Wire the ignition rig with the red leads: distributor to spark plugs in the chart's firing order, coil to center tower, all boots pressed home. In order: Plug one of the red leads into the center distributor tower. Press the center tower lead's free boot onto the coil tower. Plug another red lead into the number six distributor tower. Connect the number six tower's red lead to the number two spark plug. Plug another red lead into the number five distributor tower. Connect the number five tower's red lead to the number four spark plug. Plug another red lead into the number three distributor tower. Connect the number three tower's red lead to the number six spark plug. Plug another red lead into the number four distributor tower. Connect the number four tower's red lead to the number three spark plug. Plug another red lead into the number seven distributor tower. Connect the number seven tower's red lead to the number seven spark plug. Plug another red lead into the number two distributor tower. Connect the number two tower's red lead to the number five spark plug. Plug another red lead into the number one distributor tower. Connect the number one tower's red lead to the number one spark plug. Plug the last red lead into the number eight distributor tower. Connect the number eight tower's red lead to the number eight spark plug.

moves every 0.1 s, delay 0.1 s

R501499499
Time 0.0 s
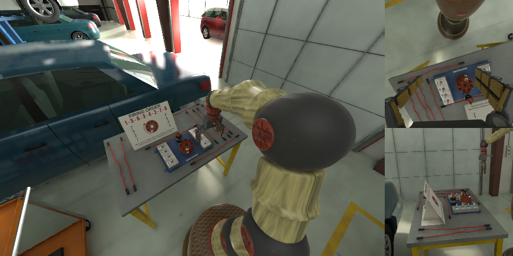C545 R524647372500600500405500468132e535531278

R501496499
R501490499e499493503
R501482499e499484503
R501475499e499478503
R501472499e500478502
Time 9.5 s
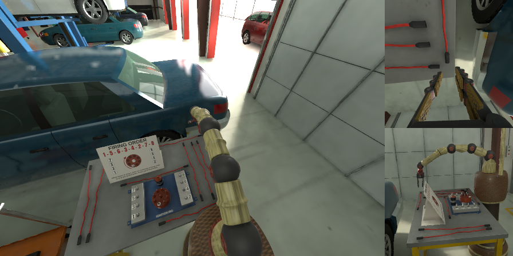C545 R521727466525595517470491595036e519615360

R489532497
R494526497
R498520497
R500512497
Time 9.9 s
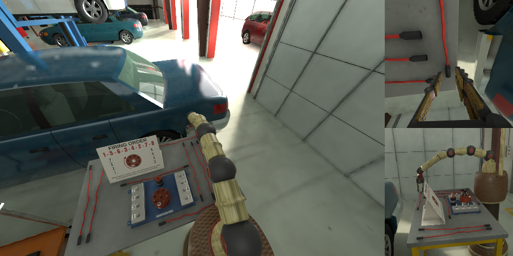C545 R517741465526595516470492595036e516626361

R501507498
R501502499
hold
hold
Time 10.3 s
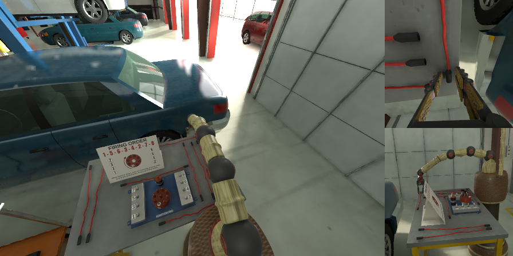C545 R516746465526595517470492595036e516629361

hold
hold
hold
R501498497
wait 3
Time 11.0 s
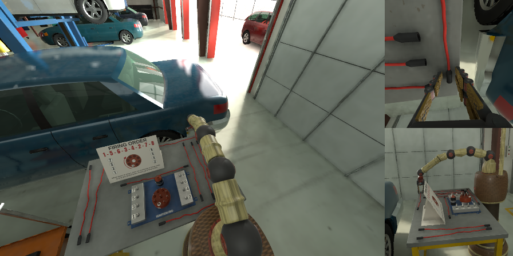C545 R517746465526595517470492595036e516629361

R501498498
R501500498500500500464
hold
hold
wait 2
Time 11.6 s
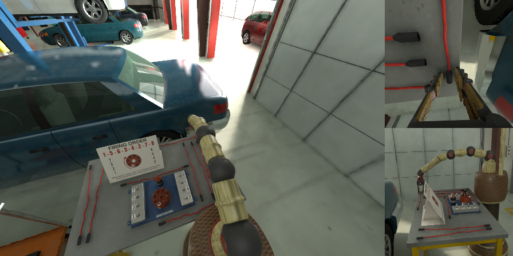C545 R517746465526595517470492595032e516629361

hold
hold
R500498498
R500496498
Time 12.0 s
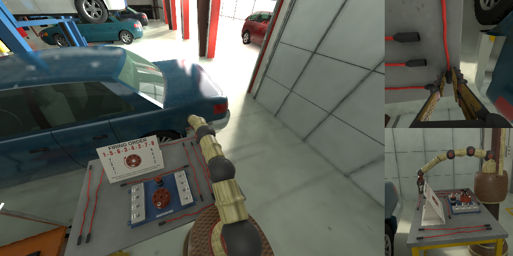C545 R517746465526595517470492595017e516629361

R500486498
R501474498
R500465499
R501467498
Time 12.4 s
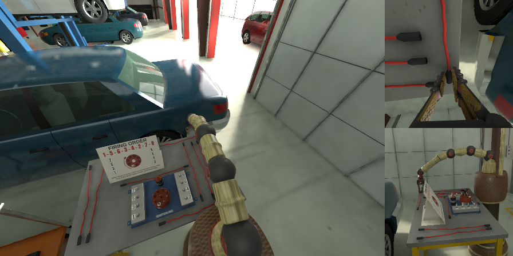C545 R517742464526595517470491595017e516625360

R501479498
hold
hold
hold
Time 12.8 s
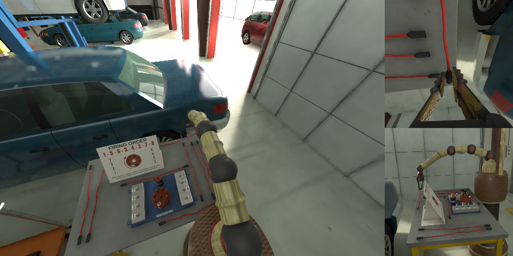C545 R517734465526595517470492595017e516619360

hold
hold
R503494497
R506491496500501501500
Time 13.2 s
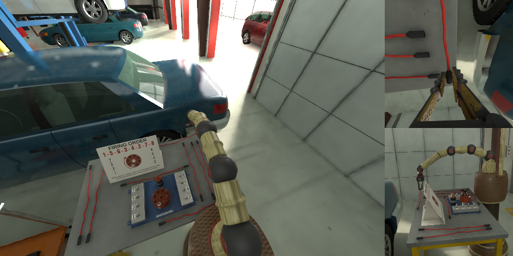C545 R517734464526595517470492595017e516619360

R512485493500501502500
R518481490499502503500
R526473487498502504500
R532467486498503505500
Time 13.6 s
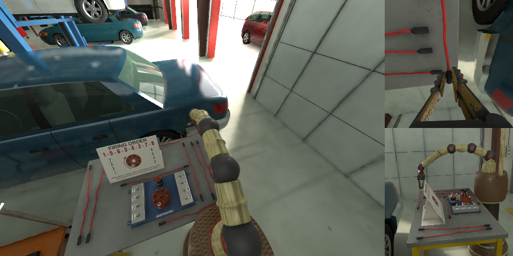C545 R521730462524596516471491595017e519612358

R536461484498503505500
R539459482497503505500
R540457481497503506500
R539459479497503506500
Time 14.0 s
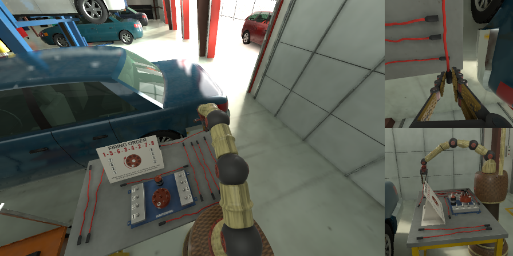C545 R534716457518597514475491597017e529596354

R536461476497501507500
R531463472496499508500
R525467466496497510500
R519471460495494512500
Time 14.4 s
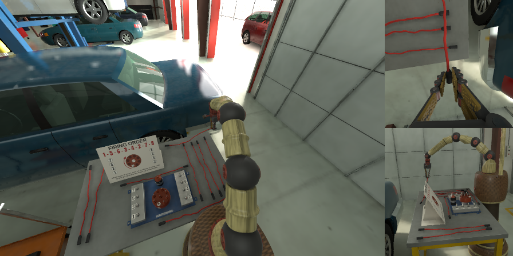C545 R548701448508599510478492597017e539581347

R512476452494491514500
R507479448493489516500
R504482445492487517500
R502482444491487517500
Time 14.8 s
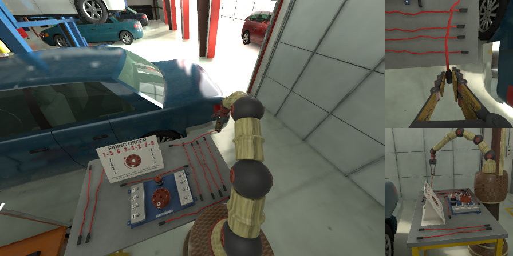C545 R554691430490599504469493595017e548569337

R501484443491487517500
R499486443490487517500
R495489444490488516500
R490493445489490514500
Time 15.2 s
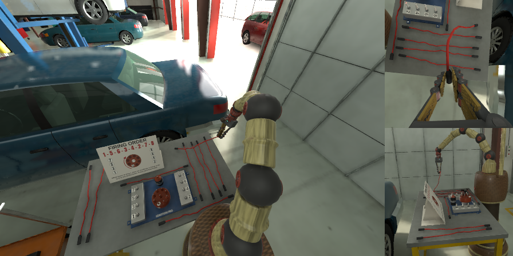C545 R554685409468594490454493588017e555562329

R484497447490492513500
R479501448490494512500
R474505449491495512500
R471509449491497511500
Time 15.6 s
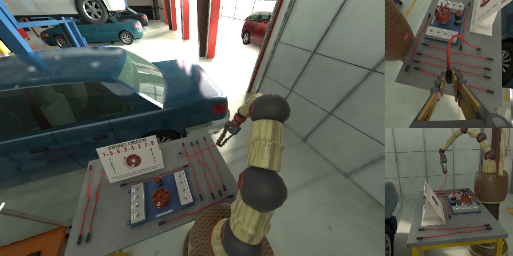C545 R548684388453585475445495584017e557560326

R469511449491498511500
R469510450491498510500
R469511450492498510500
R468511450492498510500
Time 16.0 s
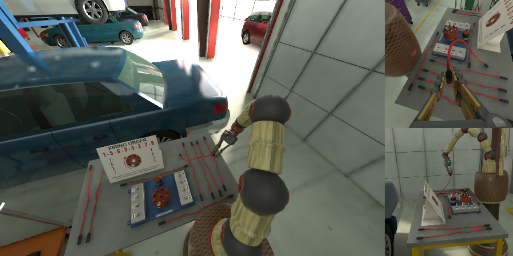C545 R537688369443574464443496582017e556560324

R467510452492499510500
R465509455492499510500
R461508459493499509500
R456507464493499508500
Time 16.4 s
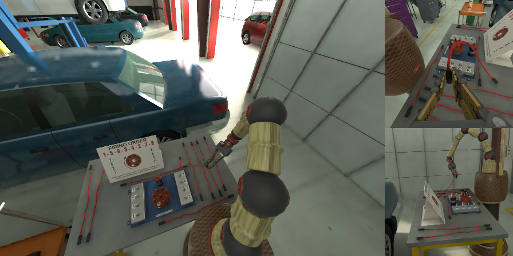C545 R524693351435562456443497582017e555562325

R452506469494499507500
R449504473495499507500
R447503476495500506500
R446502478495500506500
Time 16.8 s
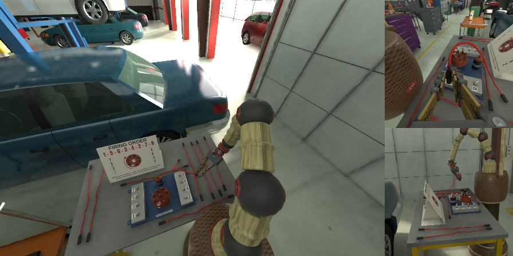C545 R505696339430551450441498581017e547566328

R445503478495500506500
R444503479496500506500
R444502479496500505500
R445502479496501505500
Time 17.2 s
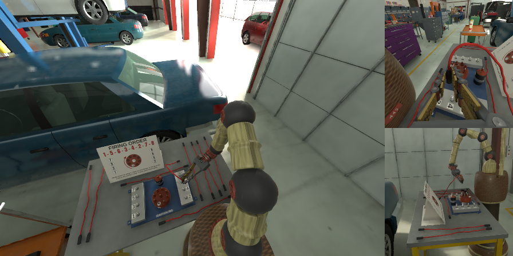C545 R484698331427543447441499580017e535570331

R447504479496501506500
R450507480496501506500
R456511482496500505500
R464513485497500503500
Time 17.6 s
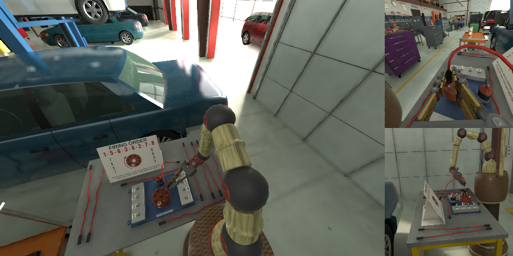C545 R462700323425535444441500580017e521575333

R473514489498501503500
R482514492
R490512494
R496509496
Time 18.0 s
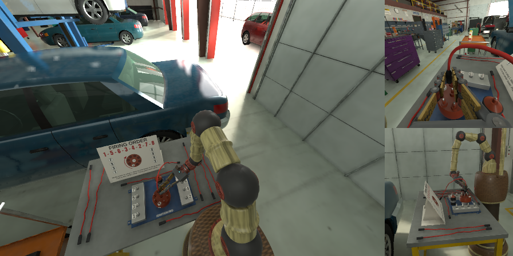C545 R450706318423530443441501580017e511583335

hold
hold
hold
hold
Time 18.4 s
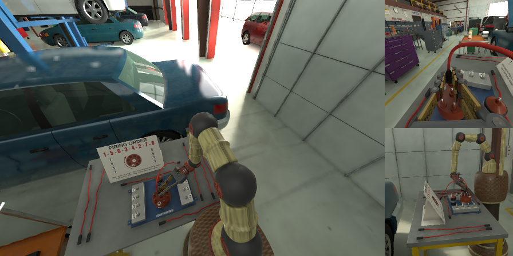C545 R449708317423530444441500581017e509585335

Re496503506
hold
hold
R500493499
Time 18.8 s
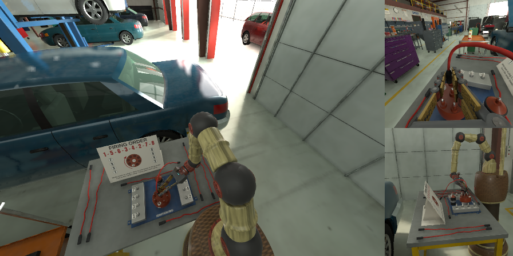C545 R449708317423530444441500581017e509585336

R499488497
R499484497
R499485497
R500490499
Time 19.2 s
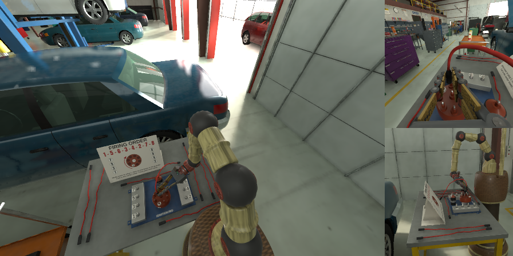C545 R448705317423530444441500581017e509582334

hold
hold
R501498500
hold
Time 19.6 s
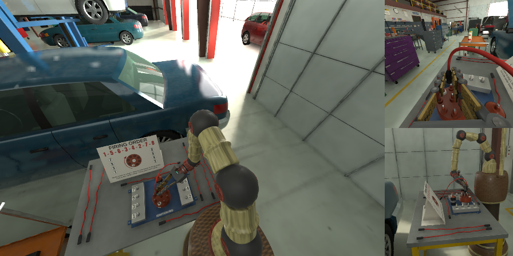C545 R448703317423530444441500581017e509580333

hold
hold
R502499500
hold
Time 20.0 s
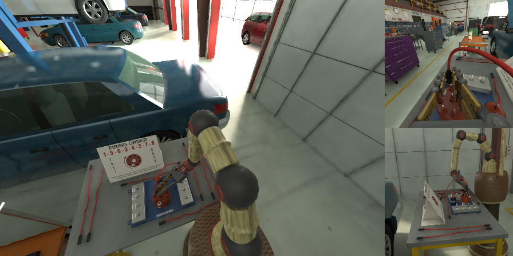C545 R448703317423530444441500581017e509580333

hold
hold
R502504503500500501500
R503510507499500502500
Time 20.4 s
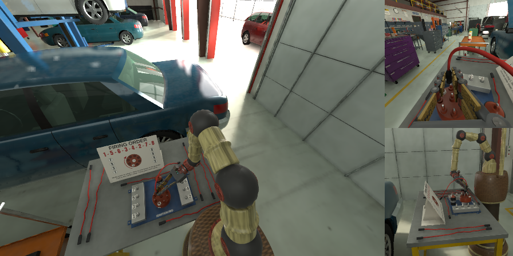C545 R448703317423530444441500581017e509580333

R503514507499500502500
R503515505
R502517501
R502518499
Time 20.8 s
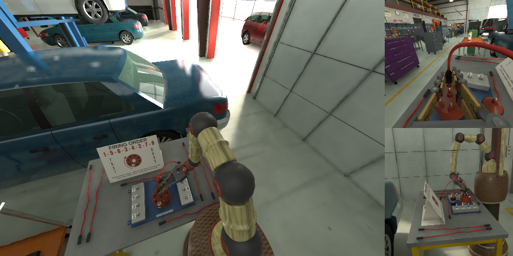C545 R448709319423527443441500581017e509587337

R501515499
R501510499
R501507500
R501505499
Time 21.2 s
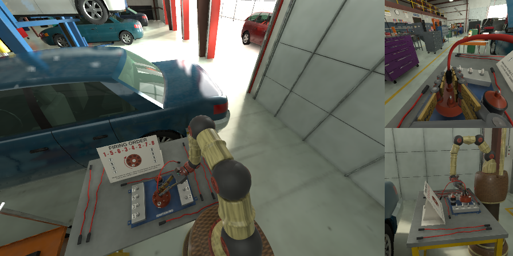C545 R448715320422528443441500581017e508593340

hold
R501501499501500500500
R501501499
hold
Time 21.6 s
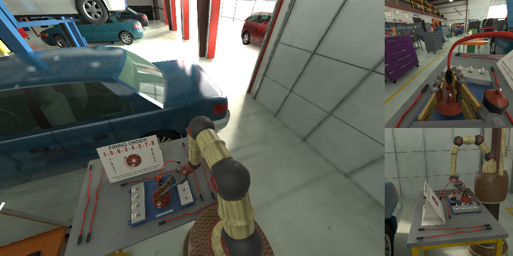C545 R448717320422527443441500581017e508595341

hold
R501503499
R501506499
R500509499
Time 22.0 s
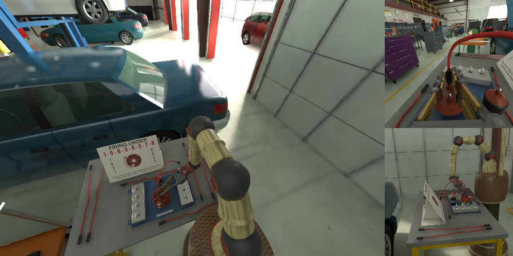C545 R448717320422527443441500581017e508595341

R500512499
R499509499
R499509499
hold
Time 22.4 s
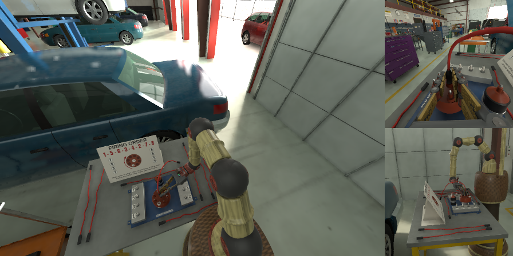C545 R448720320422527443441500580017e507598342

hold
hold
hold
R500501499
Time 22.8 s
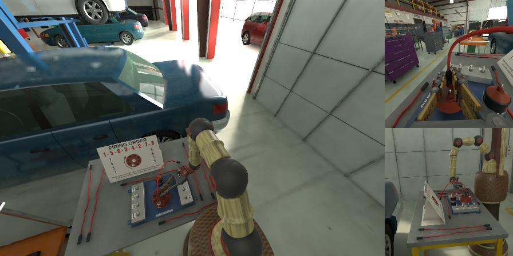C545 R448720320422526443441500580017e507599343

R501497499
R501496499
hold
hold
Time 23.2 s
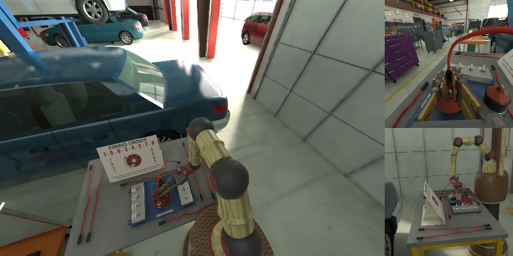C545 R449720320423528443441500581017e508597342

R502497500
R502498500500500501510
R502498500500500501509
hold
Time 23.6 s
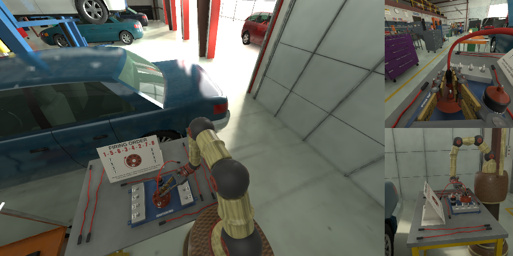C545 R449720320423528443441500581017e508597341

hold
hold
R501499499
R501499499
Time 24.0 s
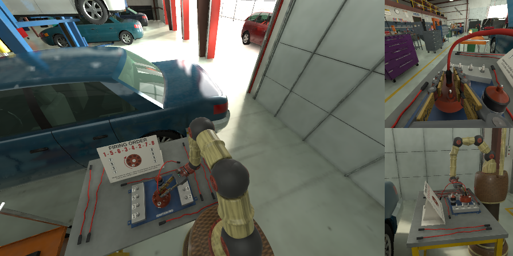C545 R449720320422528443441499581027e508597342

R503498500
R506497503
R510495506
R514494511
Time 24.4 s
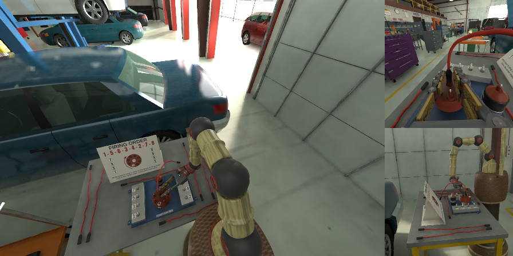C545 R450719320422528443441499581026e509597342

R519494518501499499500
R523495526502499497500
R524498535503498495500
R524502542504497494516
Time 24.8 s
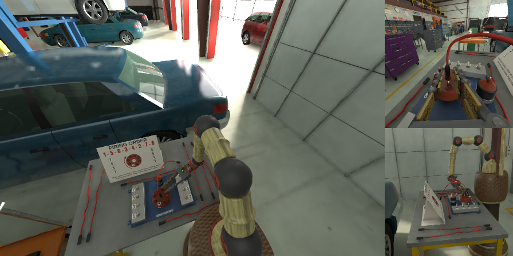C545 R457718327423530443440499580026e515595344

R523506548506496491500
R520508552508496489500
R517508554509496488500
R515509554509495487500
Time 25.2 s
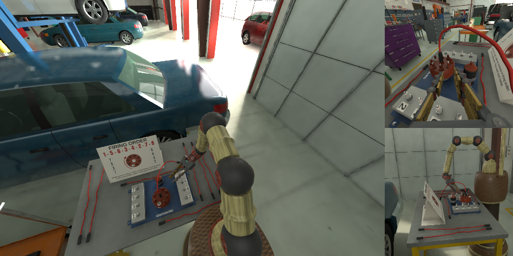C545 R465720346430542443437501578032e521593346

R513510555510495486500
R512510555511495485500
R511510555511495485500
R511510555511495485500
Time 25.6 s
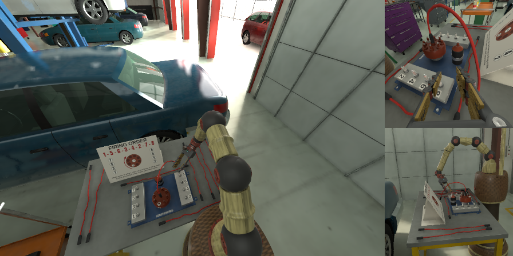C545 R471724367443561444432503573042e520594349

R511511555511495486500
R511510553512495487500
R510509547511495488500
R508507538509496490500
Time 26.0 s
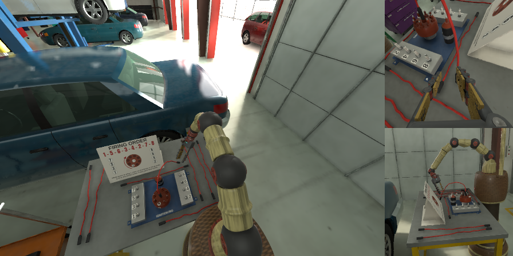C545 R476729389460577451428507569042e518598352

R505504526507497493500
R503502516505498496500
R501500507503499498500
hold
